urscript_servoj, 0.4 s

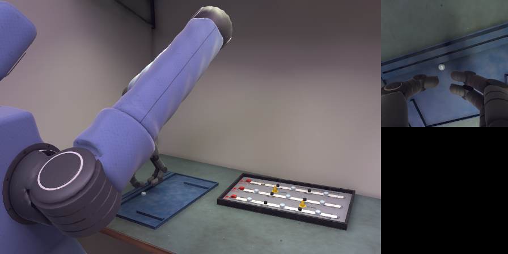R joints 122 9 -127 105 -53 23 -149, 717 46 49, 0 -1 -100, 88 -47 0, 22, tips 0 -23 158, 15 21 160, -15 21 160. Torso joints 540. Base. Camera -411 -719 635, 86 44 -26, 44 -90 -3
servoj([2.1335, 0.1613, -2.2141, 1.8288, -0.9294, 0.4077, -2.6089])
rq_move(219)
set_thumb([0.000, -0.023, 0.158])
set_index([0.015, 0.021, 0.160])
set_middle([-0.015, 0.021, 0.160])
set_torso([0.540])
set_base([0.000, 0.000, 0.0000])

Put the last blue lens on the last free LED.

servoj([2.1011, 0.1398, -2.2150, 1.8226, -0.9136, 0.3721, -2.6153])
set_thumb([0.000, -0.024, 0.159])
set_base([0.000, 0.000, 0.0001])
